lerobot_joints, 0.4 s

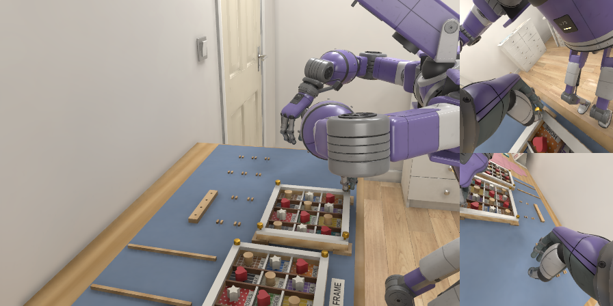R joints 118 64 -82 126 84 -59 14, 452 -134 106, -1 -1 -100, 64 77 -1, 20, tips 15 29 124, 24 64 125, 7 64 125, -10 41 66. L joints 130 55 -107 137 112 -50 -44, 289 66 56, 0 -1 -100, 42 91 -1, 3, tips 14 -37 124, 23 -55 126, 6 -56 125, -10 -43 56. Torso joints 370. Base. Camera 289 1052 531, 29 -89 -37, -96 -29 -5
{"right_j1.pos": 117.7, "right_j2.pos": 64.5, "right_j3.pos": -82.2, "right_j4.pos": 126.5, "right_j5.pos": 83.7, "right_j6.pos": -59.3, "right_j7.pos": 13.8, "right_grip.pos": 21, "right_thumb_x.pos": 15.1, "right_thumb_y.pos": 29.3, "right_thumb_z.pos": 124.4, "right_index_x.pos": 23.6, "right_index_y.pos": 64.3, "right_index_z.pos": 125.3, "right_middle_x.pos": 6.8, "right_middle_y.pos": 64.4, "right_middle_z.pos": 125.3, "right_ring_x.pos": -9.9, "right_ring_y.pos": 40.5, "right_ring_z.pos": 66.2, "left_j1.pos": 129.7, "left_j2.pos": 54.8, "left_j3.pos": -107.2, "left_j4.pos": 137.1, "left_j5.pos": 111.8, "left_j6.pos": -49.8, "left_j7.pos": -44.5, "left_grip.pos": 3, "left_thumb_x.pos": 14.2, "left_thumb_y.pos": -36.9, "left_thumb_z.pos": 123.6, "left_index_x.pos": 23.2, "left_index_y.pos": -54.5, "left_index_z.pos": 125.6, "left_middle_x.pos": 5.8, "left_middle_y.pos": -55.6, "left_middle_z.pos": 125.0, "left_ring_x.pos": -10.3, "left_ring_y.pos": -43.2, "left_ring_z.pos": 56.0, "t1.pos": 369.6, "forward.pos": 0.0, "left.pos": 0.0, "turn_left.pos": 0.0}

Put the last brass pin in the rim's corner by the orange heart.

{"right_j1.pos": 117.7, "right_j2.pos": 64.4, "right_j3.pos": -82.2, "right_j4.pos": 126.3, "right_j5.pos": 83.8, "right_j6.pos": -59.3, "right_j7.pos": 13.7, "right_grip.pos": 21, "right_thumb_x.pos": 15.0, "right_thumb_y.pos": 29.1, "right_thumb_z.pos": 124.2, "right_index_x.pos": 23.8, "right_index_y.pos": 64.5, "right_index_z.pos": 125.1, "right_middle_x.pos": 6.0, "right_middle_y.pos": 64.7, "right_middle_z.pos": 125.5, "right_ring_x.pos": -9.9, "right_ring_y.pos": 40.6, "right_ring_z.pos": 66.6, "left_j1.pos": 127.9, "left_j2.pos": 54.4, "left_j3.pos": -108.2, "left_j4.pos": 136.4, "left_j5.pos": 109.9, "left_j6.pos": -48.9, "left_j7.pos": -45.0, "left_grip.pos": 0, "left_thumb_x.pos": 18.6, "left_thumb_y.pos": -62.3, "left_thumb_z.pos": 112.7, "left_index_x.pos": 20.0, "left_index_y.pos": -38.8, "left_index_z.pos": 118.8, "left_middle_x.pos": 5.4, "left_middle_y.pos": -44.3, "left_middle_z.pos": 119.7, "left_ring_x.pos": -10.3, "left_ring_y.pos": -43.2, "left_ring_z.pos": 56.1, "t1.pos": 369.5, "forward.pos": 0.0, "left.pos": -0.2, "turn_left.pos": 0.0}
